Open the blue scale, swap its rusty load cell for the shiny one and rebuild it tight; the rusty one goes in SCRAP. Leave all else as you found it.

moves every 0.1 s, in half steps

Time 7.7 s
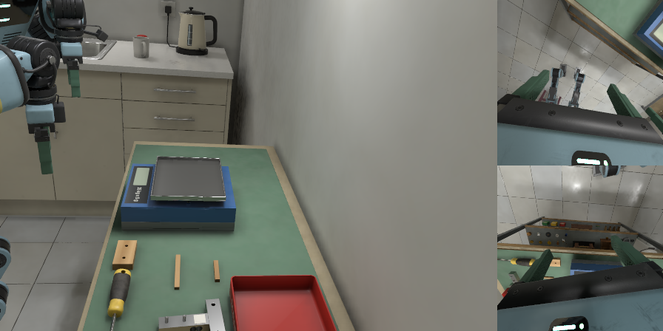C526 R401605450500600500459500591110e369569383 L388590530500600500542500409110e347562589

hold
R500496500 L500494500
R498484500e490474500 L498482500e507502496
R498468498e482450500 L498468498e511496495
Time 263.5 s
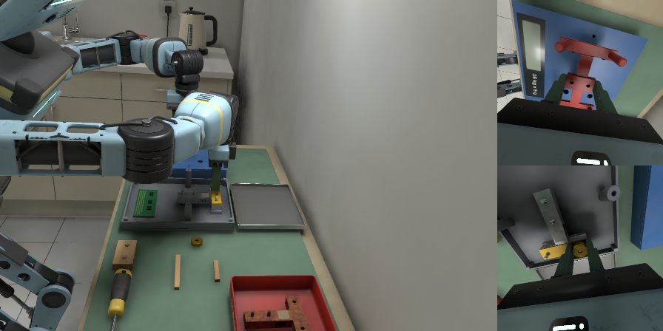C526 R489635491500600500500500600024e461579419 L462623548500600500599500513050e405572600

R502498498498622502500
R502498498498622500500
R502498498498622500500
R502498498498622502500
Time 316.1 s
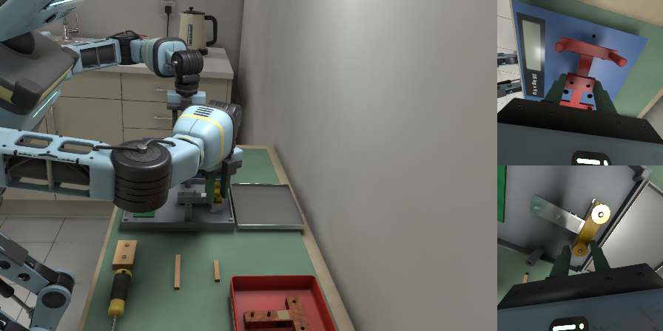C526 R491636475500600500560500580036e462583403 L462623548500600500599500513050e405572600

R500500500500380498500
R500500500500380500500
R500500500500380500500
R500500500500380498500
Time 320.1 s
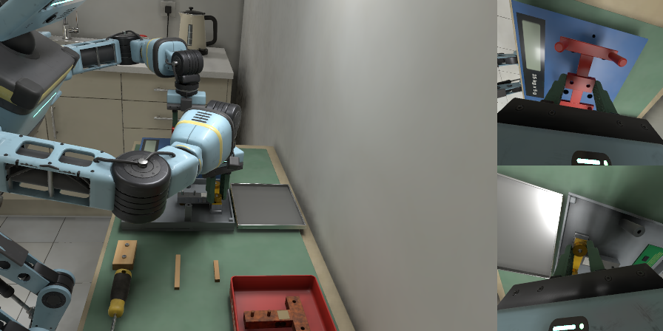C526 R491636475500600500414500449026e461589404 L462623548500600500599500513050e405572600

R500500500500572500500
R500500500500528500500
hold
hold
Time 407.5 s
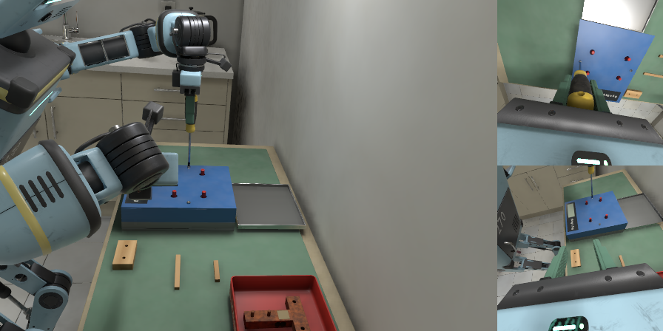C526 R462591414489557581599499514048e408578325 L470595503500600500508500400033e431558567

L502488500500452500500e492462496
L500494498500410500500e490466500
L500498498500390500500
L500498500498386500500
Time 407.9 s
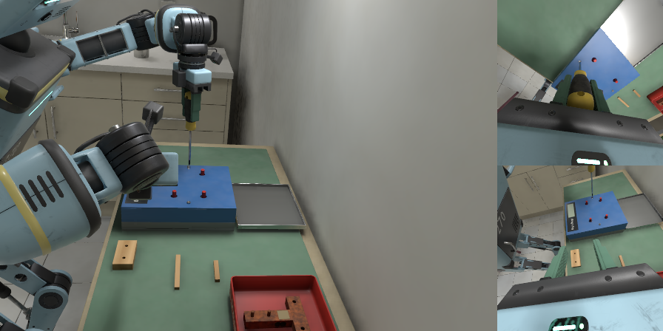C526 R462591414489557581599499514048e408578325 L471594503500600501567500426033e429551567

L500500500498386500500
L500500500500386500500e494478496
L500500500500384500500
L500498500500384500500
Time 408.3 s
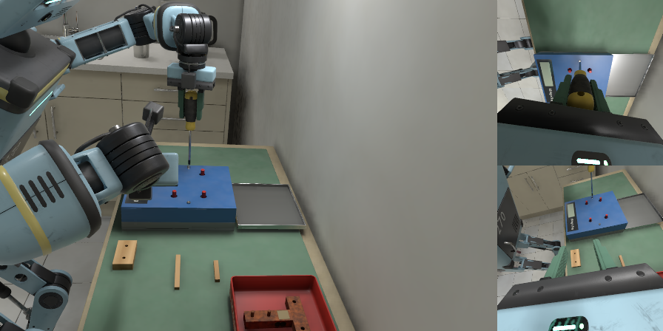C526 R462591414489557581599499514048e408578325 L471593503500600501600500502033e428548567

L500500500498384500500
L500500500498386500500e494480496
L500498500500390500500
L500498500500394500500
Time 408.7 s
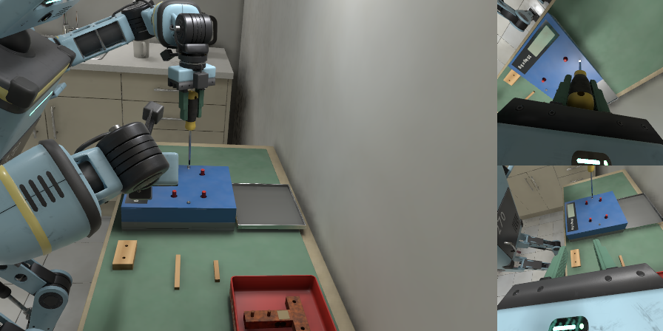C526 R462591414489557581599499514048e408578325 L471593503500600501565500576033e427544566

L500500500500392500500
L500500500500388500500
L500500500500384500500
L500500500498384500500
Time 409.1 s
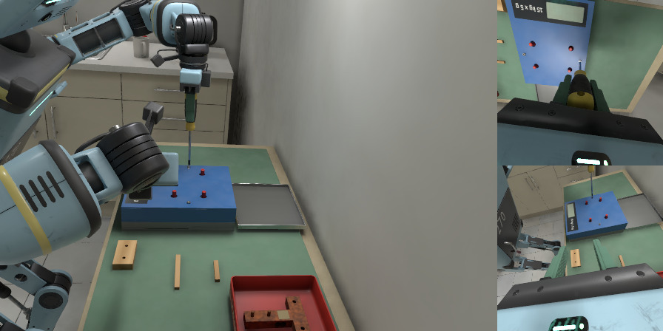C526 R462591414489557581599499514048e408578325 L471593503499600500488500599033e425541565

L500498502498386500500
L500500502500386500500
L500498500500384500500e488472491
L500500498500384502500
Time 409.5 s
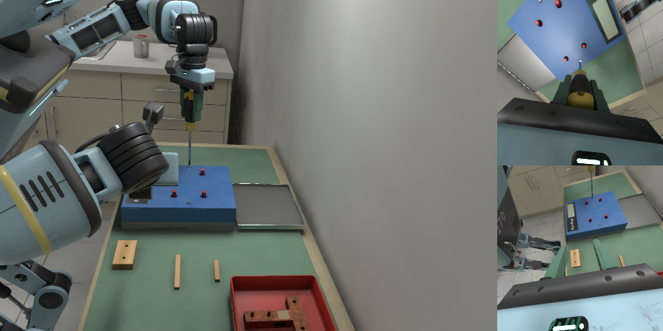C526 R462591415489557581599499514048e408578325 L471594504500600500423500564033e423536565

L500498500500386500500
L498500500500388500500
L498502500498424500500
L500504500498468500500
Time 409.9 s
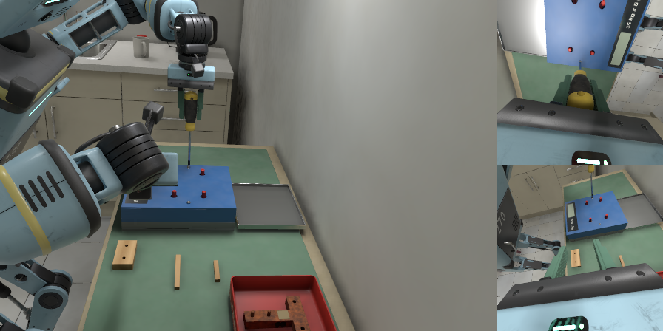C526 R462591414489557581599499514048e408578325 L470594503500600499400500493033e421532563

L502508500
L500514500e500498496
hold
L500506500500500500500
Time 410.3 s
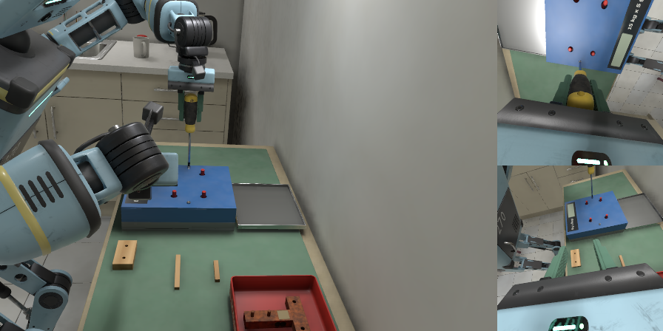C526 R462591414489557581599499514048e408578325 L470595504500600500400500493033e421531563

hold
hold
L500506500500548500500
L502508500500596500500
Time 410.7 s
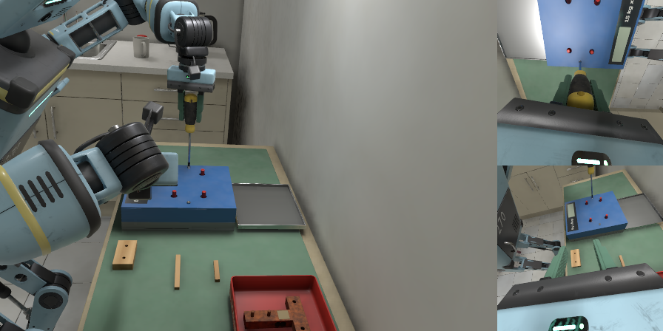C526 R462591414489557581599499514048e408578325 L470595504500600500400500505033e422532563

L502508500500614500500
L502508502500616500500
L502508502500616500500e509526510
L502508502500616500500e510524508
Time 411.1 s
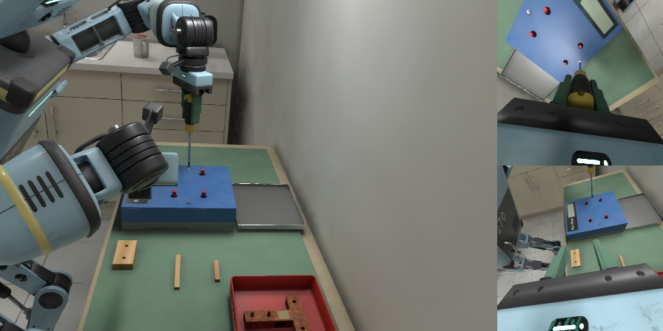C526 R462591414489557581599499514048e408578325 L471595503499600500446499584033e424538565

L500508500500618498500e510526508
L502508500500618498500e510528508
L502508500500616500500e510524504
L502508500500616500500e508524506
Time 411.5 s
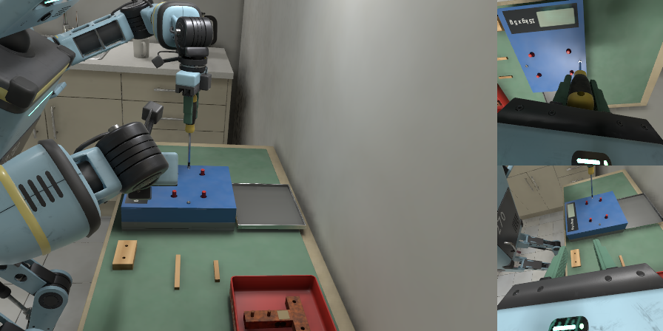C526 R462591414489557581599499514048e408578325 L471595503499600501529500596033e426543566

L502508500500618500500e508522504
L502508500500618500500
L502508500500618500500
L500508502498618500500
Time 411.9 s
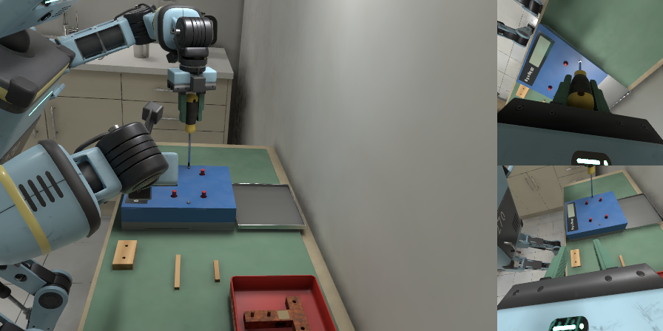C526 R462591414489557581599499514048e408578325 L471595503499600501591500541033e428547566

L500508502498618500500e504522508
L500508500500616498500e504520506
L500508500500616498500e504520506
L502508500500616500500e506520502
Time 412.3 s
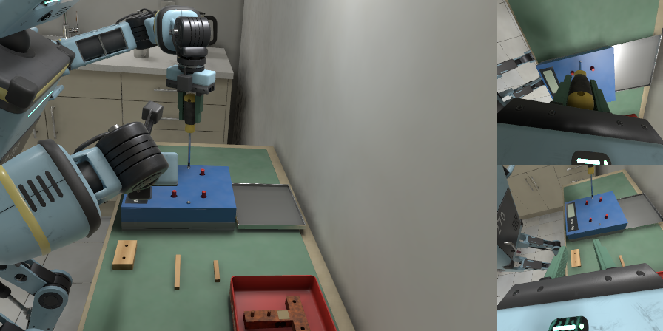C526 R462591414489557581599499514048e408578325 L470595503500600501591500458033e429551567

L502508502500618500500e506520502
L502508500500618500500e504520504
L502508502500618500500e504520504
L500508500500610500500e504518502
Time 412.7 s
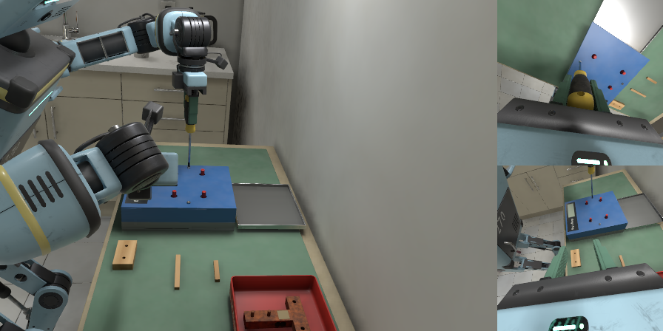C526 R462591414489557581599499514048e408578325 L470595503500600500528500404033e430554567

L500508500500568500500
L500506500500526500500
L502500500500506500500
L502492502500494500500
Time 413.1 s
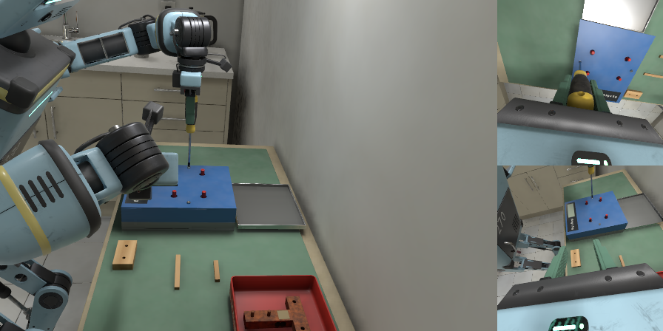C526 R462591414489557581599499514048e408578325 L470595503500600500508500400033e430555567

L500490500500454500500
L500494500500410498500
L500500500500390500500
L500500500498386500500e494480500
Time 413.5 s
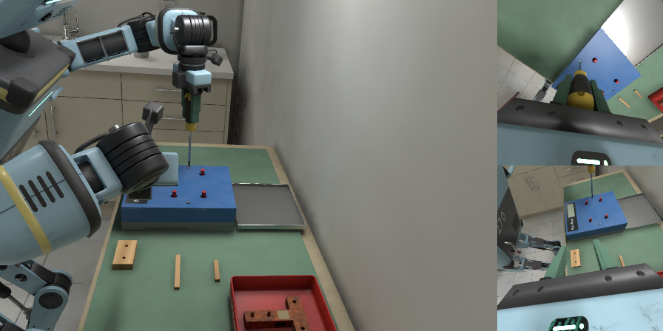C526 R462591414489557581599499514048e408578325 L470594503500600501567501426033e430553567

L500498498498384500500
L500498500500384500500
L500500500500384500500
L502500500500384500500e492480500
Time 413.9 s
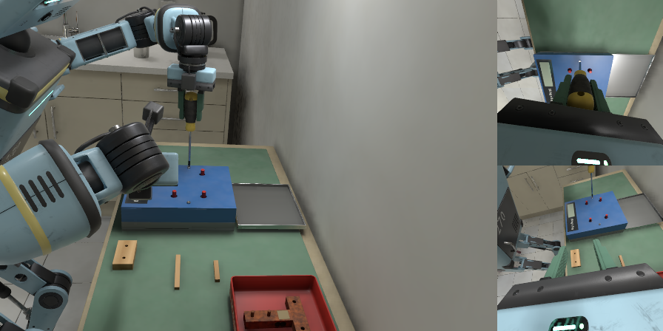C526 R462591414489557581599499514048e408578325 L471594503500600501600500502033e429550567

L500500500498386500500
L500498500498386500500
L500500500500384500500
L500500500500384500500e492476496
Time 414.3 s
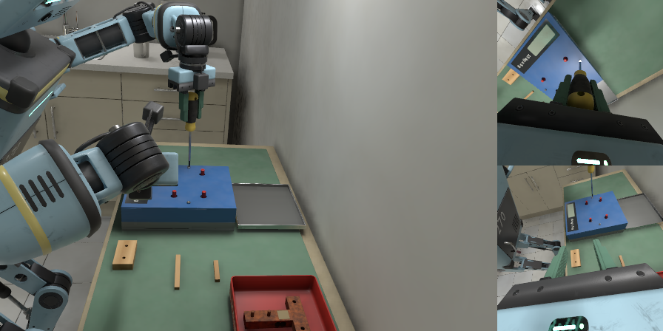C526 R462591415489557581599499514048e408578325 L471594503499600500564500577033e427546566

L500500500500386500500
L500498500500384500500
L500500502500384500500e490476496
L500500500498386500500
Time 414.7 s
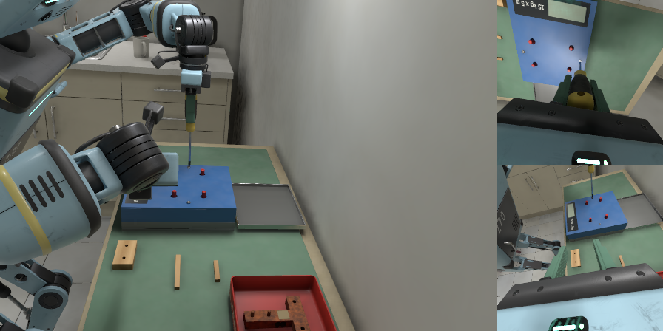C526 R462591414489557581599499514048e408578325 L471594504499600500494500600033e425541566

L500498500500386500500
L500498500500384502500e488474491
L500500500500384500500
L498500500500384500500
